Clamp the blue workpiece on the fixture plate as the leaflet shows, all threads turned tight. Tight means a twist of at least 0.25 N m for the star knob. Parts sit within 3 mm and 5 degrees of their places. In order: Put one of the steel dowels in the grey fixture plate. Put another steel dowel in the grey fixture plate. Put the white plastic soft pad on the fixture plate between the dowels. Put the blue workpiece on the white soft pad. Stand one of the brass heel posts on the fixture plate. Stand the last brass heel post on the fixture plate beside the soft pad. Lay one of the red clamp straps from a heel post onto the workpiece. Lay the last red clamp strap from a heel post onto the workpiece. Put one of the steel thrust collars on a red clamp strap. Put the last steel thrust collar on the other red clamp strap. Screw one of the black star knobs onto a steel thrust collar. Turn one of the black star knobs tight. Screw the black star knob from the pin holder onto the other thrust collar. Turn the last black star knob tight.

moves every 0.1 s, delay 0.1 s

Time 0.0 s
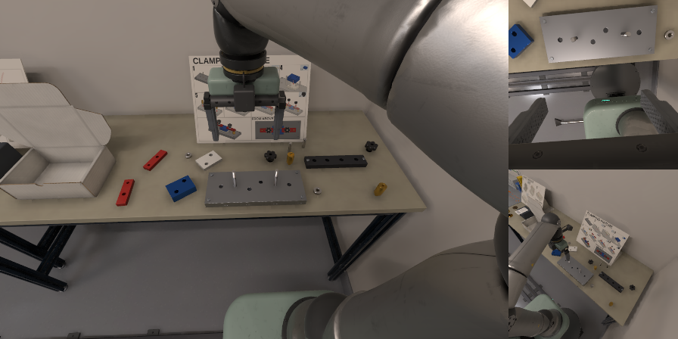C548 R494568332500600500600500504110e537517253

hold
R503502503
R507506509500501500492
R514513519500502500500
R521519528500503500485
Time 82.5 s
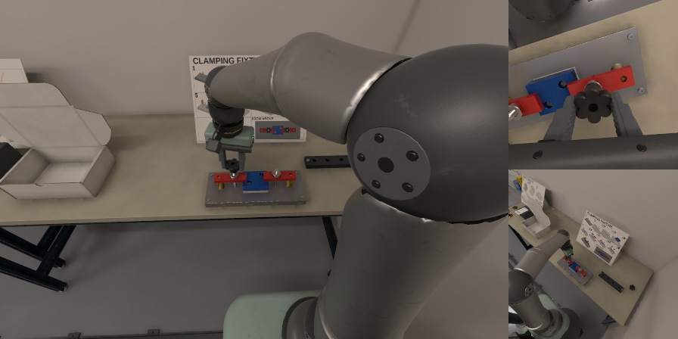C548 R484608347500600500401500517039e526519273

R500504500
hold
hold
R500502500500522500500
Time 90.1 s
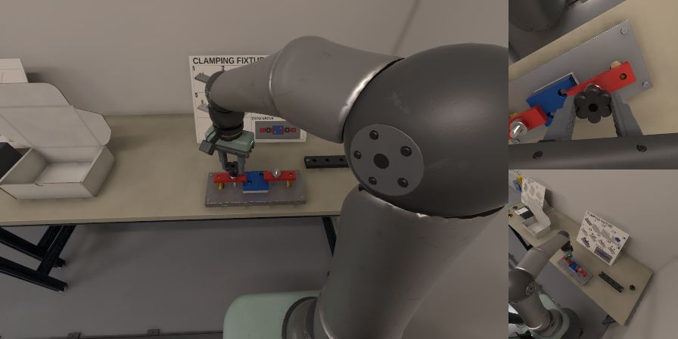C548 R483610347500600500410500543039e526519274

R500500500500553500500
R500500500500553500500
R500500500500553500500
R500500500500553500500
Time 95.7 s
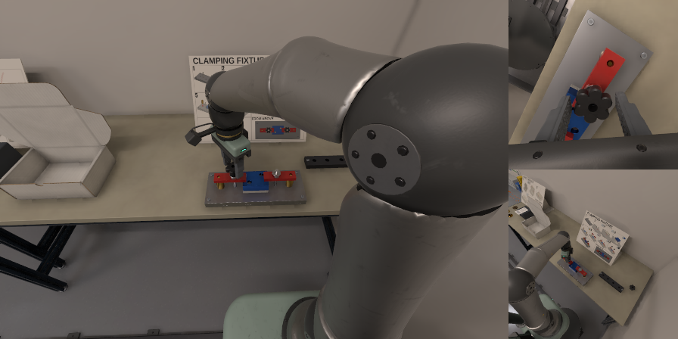C548 R483610347500600500431500573051e526519274

R500500500500451500500
R500500500500470500500
R500500500501490500500
hold
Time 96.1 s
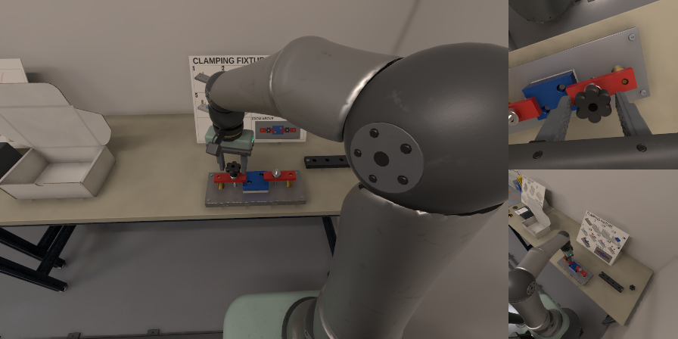C548 R483610347500600500401500516051e526519274

R500500500500500500478
hold
hold
hold
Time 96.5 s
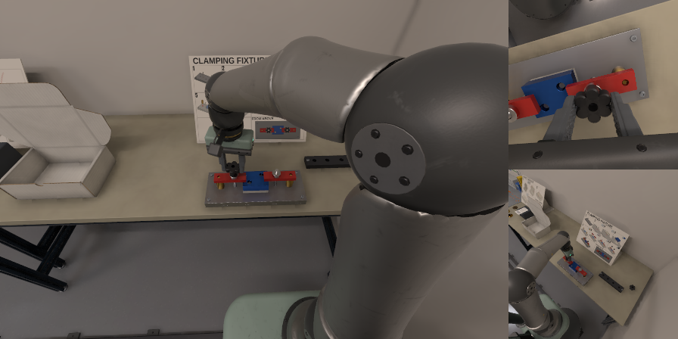C548 R483610347500600500401500514039e526519274

R500500500500504500500
R500500500500523500500
R500500500500542500500
R500500500500550500500
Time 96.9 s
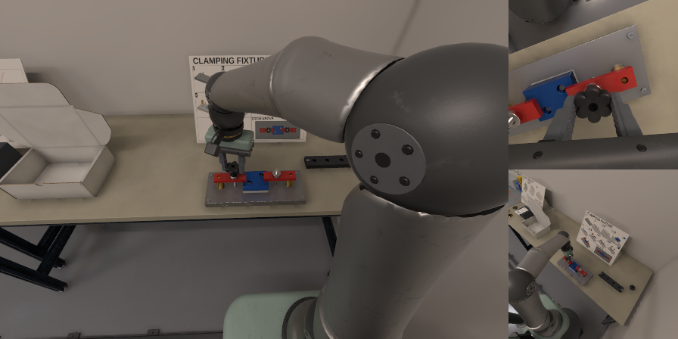C548 R483610347500600500404500529039e526519274

R500500500500552500500
R500500500500553501500
R500500500500553501500
R500500500500553500500
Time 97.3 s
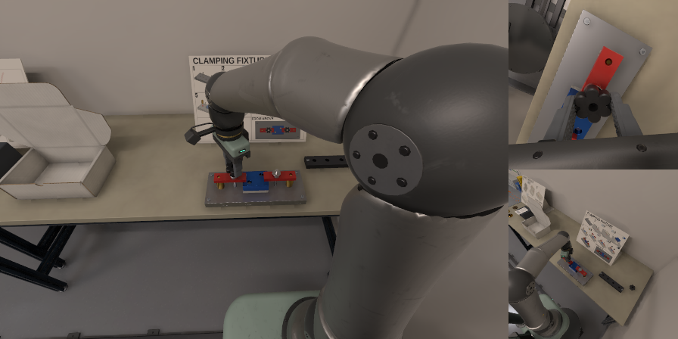C548 R484610347500600500453500588039e526519274

R500500500500553500500
R500500500500552500500
R500500500500552500500e496500498
R500500501500553500500
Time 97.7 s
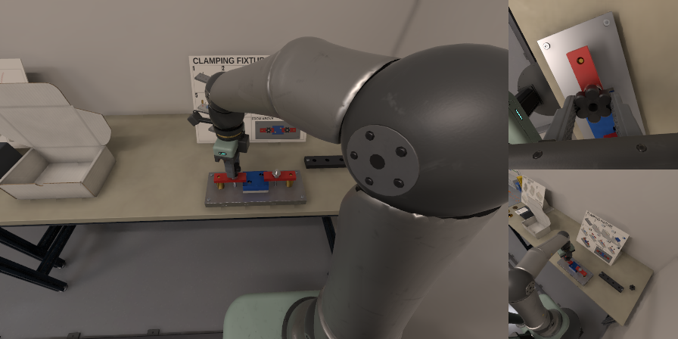C548 R484610347501600500531500595039e525519274

R500500501500553500500
R500500501501552500500
R500500501500552500500
R500500501500553500500
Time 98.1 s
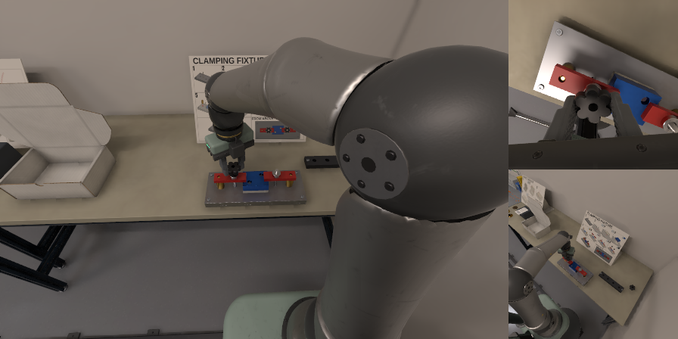C548 R483610347500600500590500543039e524519273

R500500501501553500500
R500500501501553500500
R500500501500552500500
R500500501500552500500
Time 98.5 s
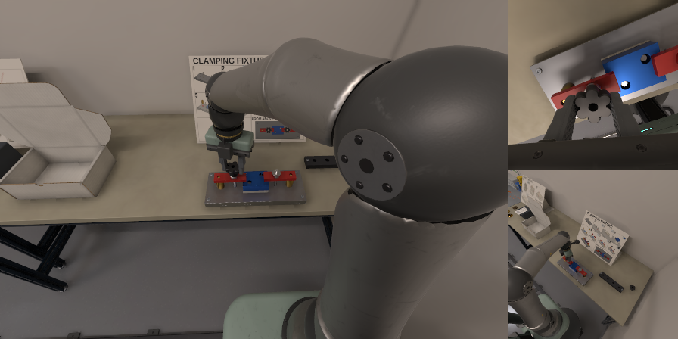C548 R483610347500600499593500465039e524519273

R500500501500553500500
R501500501500553500500
R501500501500552500500
R501500501500552500500
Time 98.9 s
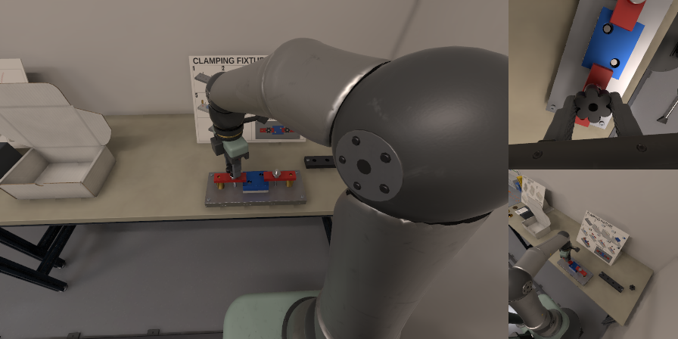C548 R483610347500600500539500408039e524519273

R501500500500553500500
R501500500500553500500
R501500500500549500500
R501500500500530500500
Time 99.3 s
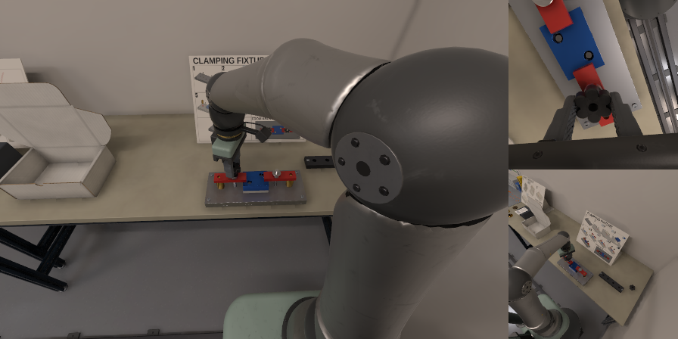C548 R483610347500600500471500404039e523519273

R501500500500510500500
R501500500500502500500
hold
hold
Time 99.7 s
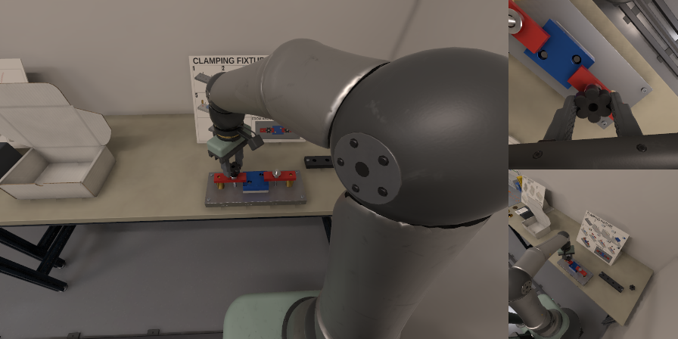C548 R483610347500600500438500422039e523519273

R501500500500499500512
hold
hold
hold
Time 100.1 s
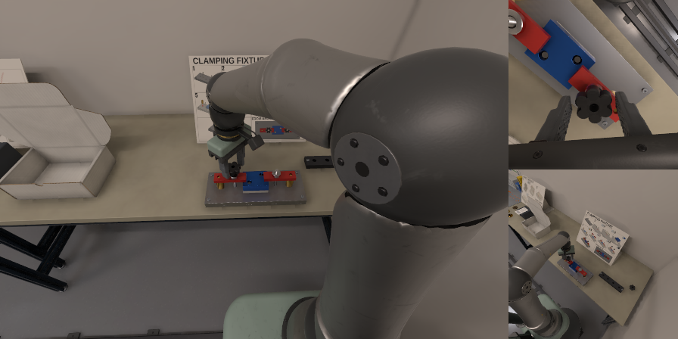C548 R484610347500600500438500422051e523519273

R499500500500496500500
R499500500500478500500
R500500500500458500500
R501500500500449500500
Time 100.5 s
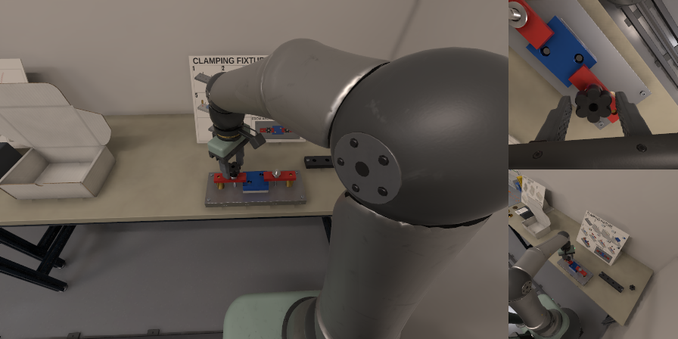C548 R483610347500600500450500413051e523519273

R500500500500448500500
R500500500500448500500
R500500500500447500500
R500500500500447500500
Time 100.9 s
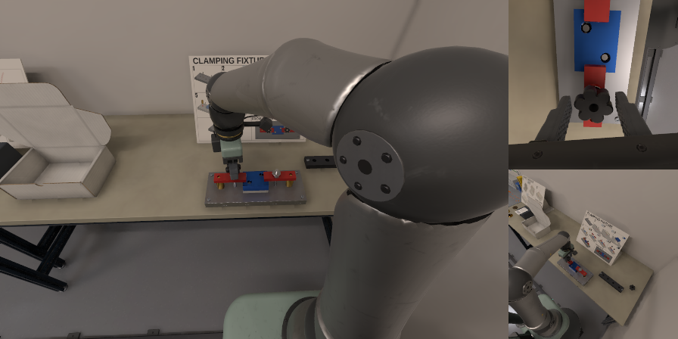C548 R483610347500600500516500401051e524519273

R500500500500448500500
R500500500500448500500
R500500500500448500500
R500500500500447500500
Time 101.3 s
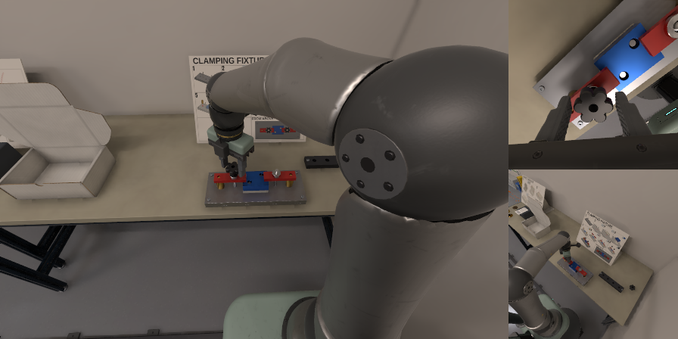C548 R483610347500600500588500452051e524519274

R500500500500447500500
R500500500500448500500
R500500500501448500500
R500500500501447500500
